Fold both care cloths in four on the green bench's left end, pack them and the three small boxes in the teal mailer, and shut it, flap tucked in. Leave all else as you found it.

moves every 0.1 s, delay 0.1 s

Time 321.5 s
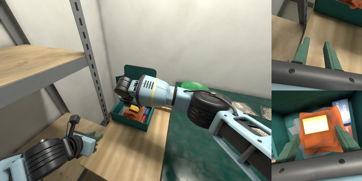C537 R497609359517591539592500461074e557557304 L457610310521571568595500470030e382597239 E492536

hold
R500500500
hold
hold
R501498499500501501500
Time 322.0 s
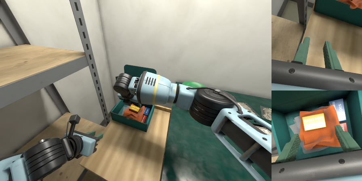C537 R497606358517591539592500461074e558556304 L457610310521571568595500470030e382597239 E492536

R503496497499503503497
R505494495497504504500
R506493493496505505497
R507490492495507507496
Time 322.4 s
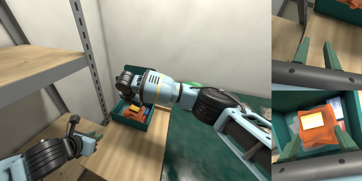C537 R498604356514592535590503457069e560556304 L457610310521571568595500470030e382597239 E492536

R509489491494508508497
R511487490493509509497e519496500
R512485489492510510497
R513482490492511511497
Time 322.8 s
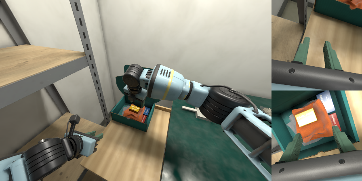C537 R503598351504597524581511443063e569555304 L457610310521571568595500470030e382597239 E492536

R513482490492512512497
R514481492492513512497
R515481493491513511497
R516480495491514510497
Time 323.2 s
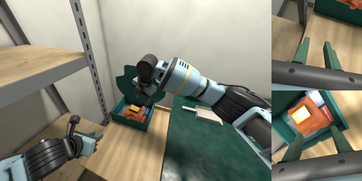C537 R509591348491599514568516429057e577556303 L457610310521571568595500470030e382597239 E492536

R517479496492515509497
R518479496492515508497 L502497502
R519478497492515508497 L504495505501499500497
R519478498492515508497 L505492508502498500500
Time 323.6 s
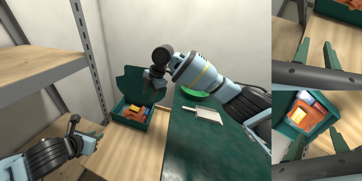C537 R517581346480598504548514413051e585555301 L457609311521570568596500470030e382597239 E492536

R518478499492515508497e518493495 L507489510502497499500
R516479501492515508497 L509485514503496499500
R515480502492515508497 L510483516503496499495
R512481504492516508497 L510483518503496499500
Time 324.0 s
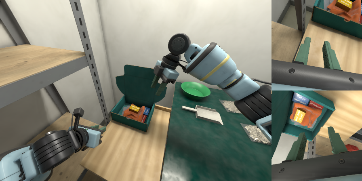C537 R524571346468595499525507403045e593552299 L461604316518567571597500475022e387598245 E492536

R509482505493515509497 L510484518504496500497
R506483507496514511497 L510484519504496500500
R504485509500513513497 L509483519504496499500
R503485512502512514497 L508484519503495499500
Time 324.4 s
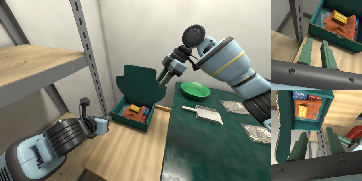C537 R528562349451587502500502400039e599553297 L466596325514563577598500482019e396597256 E492536

R502485514503512514496 L508485520503495500496
R503485516503512514500 L508485520503495500500
R503487517503512514500 L507486520502494500497e516490518
R503489518503512514500 L507486520502494500500
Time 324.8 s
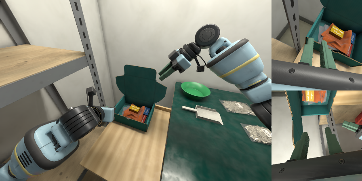C537 R529556355436576514483504402035e603555294 L469590333508560579599500489012e402596262 E492536

R502491518503511513500 L507486521502494500500
R502494517502510512500 L506486521502494500500
R501497515502508510497 L505487521502494500497
R501500514502506507500 L504489518502495499500
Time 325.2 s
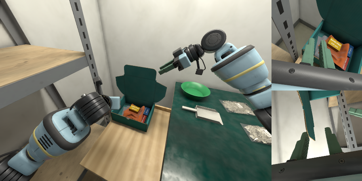C537 R530553362426562528467502406035e606559292 L471584343501558582600501499008e410591269 E492536

R500502512501503504500 L503491515502496499500
R499503509500501501500 L502493511501497500500
R499503508 L501496508
R499502504 L501498504501499500500
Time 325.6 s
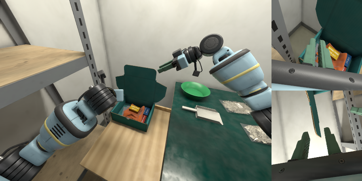C537 R530554368425558531463501407032e605561292 L473580349496556582600500504008e416588274 E492536

hold
R500500500 L500500500
hold
R499501501500500500497
R493505503
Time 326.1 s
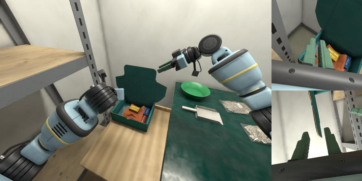C537 R530554368425558531462502407032e605561293 L473580349496556583600500505008e416588274 E492536

R488509505
R485511506500500500497
R485511506
R487510505500500500497
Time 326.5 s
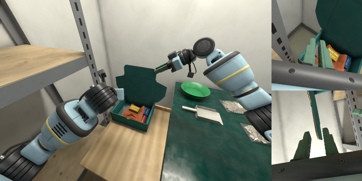C537 R526558370425558531463502407026e602563294 L473580349496556583600500505008e416588274 E492536

R489509504
R490508504500500500497
R490508504
R494505503500501500497
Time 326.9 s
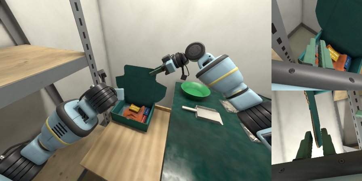C537 R520562372425558531463501407020e597565296 L473580349496556583600500505008e416588274 E492536

hold
R500500500500500500497
hold
R500500500500500500495
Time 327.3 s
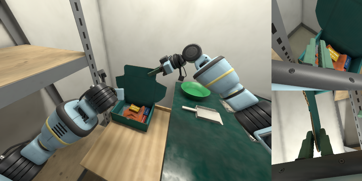C537 R519563373425558532462501407014e597565296 L473580349496556583600500505008e416588274 E492536

hold
R500500500500500500497
hold
hold
